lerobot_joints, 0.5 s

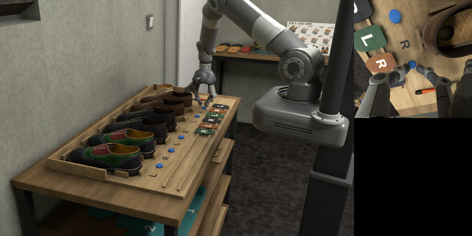R joints 11 55 -33 90 23 55 -65, 564 -333 50, 0 0 -100, 99 -14 0, 14, tips 0 -19 176, 30 125 157, 0 18 178, -30 125 157. Torso joints 853. Base. Camera -135 1151 641, 46 -80 -39, -86 -50 2
{"j1.pos": 10.5, "j2.pos": 54.8, "j3.pos": -33.1, "j4.pos": 90.0, "j5.pos": 23.3, "j6.pos": 54.8, "j7.pos": -65.3, "grip.pos": 9, "thumb_x.pos": 0.0, "thumb_y.pos": -19.3, "thumb_z.pos": 175.9, "index_x.pos": 30.3, "index_y.pos": 124.6, "index_z.pos": 157.0, "middle_x.pos": 0.0, "middle_y.pos": 17.8, "middle_z.pos": 177.9, "ring_x.pos": -30.3, "ring_y.pos": 124.6, "ring_z.pos": 156.9, "t1.pos": 852.5, "forward.pos": 0.0, "left.pos": 0.0, "turn_left.pos": 0.0}

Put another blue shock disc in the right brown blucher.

{"j1.pos": 10.9, "j2.pos": 55.5, "j3.pos": -32.5, "j4.pos": 90.1, "j5.pos": 24.1, "j6.pos": 53.6, "j7.pos": -65.3, "grip.pos": 6, "thumb_x.pos": 0.0, "thumb_y.pos": -15.3, "thumb_z.pos": 175.8, "index_x.pos": 30.3, "index_y.pos": 124.3, "index_z.pos": 157.2, "middle_x.pos": 0.0, "middle_y.pos": 13.8, "middle_z.pos": 177.9, "ring_x.pos": -30.3, "ring_y.pos": 124.8, "ring_z.pos": 157.0, "t1.pos": 852.5, "forward.pos": -0.2, "left.pos": 0.0, "turn_left.pos": 0.0}
